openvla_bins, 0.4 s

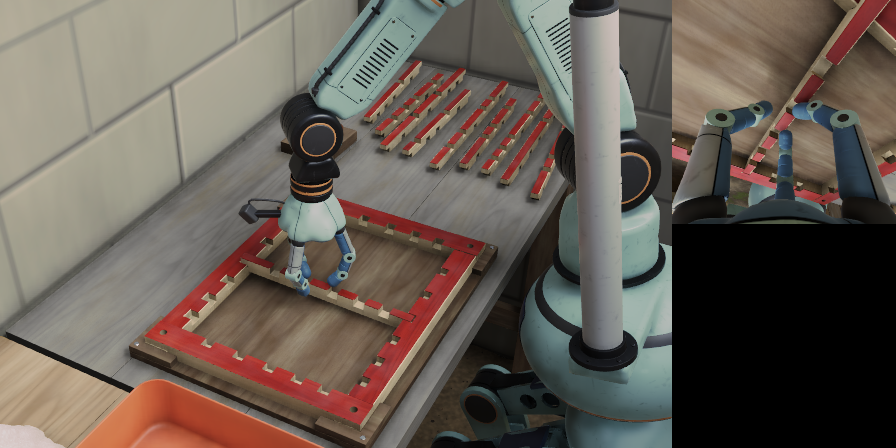R -36 81 1338, -1 84 55, 48 -48 74, 33, tips 0 -24 147, 17 10 145, -25 17 148. Base. Camera 889, 0 -82 -58

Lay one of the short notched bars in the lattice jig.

131 124 127 129 128 126 30 128 128 128 132 131 129 132 124 125 128 128 128
